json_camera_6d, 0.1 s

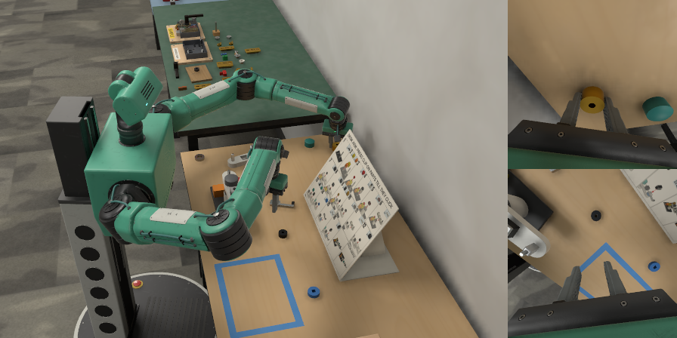R 40 112 1761, 1 80 60, 92 23 -31, 38. L 330 -94 2304, 9 62 78, -95 -17 25, 37. Base. Camera 1325, -1 -80 -60
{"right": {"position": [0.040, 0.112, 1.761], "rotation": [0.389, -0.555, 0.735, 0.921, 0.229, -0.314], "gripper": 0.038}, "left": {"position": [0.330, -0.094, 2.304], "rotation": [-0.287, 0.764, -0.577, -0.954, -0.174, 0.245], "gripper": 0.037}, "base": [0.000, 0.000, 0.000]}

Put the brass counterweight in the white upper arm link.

{"right": {"position": [0.041, 0.112, 1.761], "rotation": [0.389, -0.555, 0.735, 0.921, 0.229, -0.314], "gripper": 0.038}, "left": {"position": [0.326, -0.104, 2.293], "rotation": [-0.284, 0.764, -0.579, -0.955, -0.172, 0.241], "gripper": 0.000}, "base": [0.000, 0.000, 0.000]}
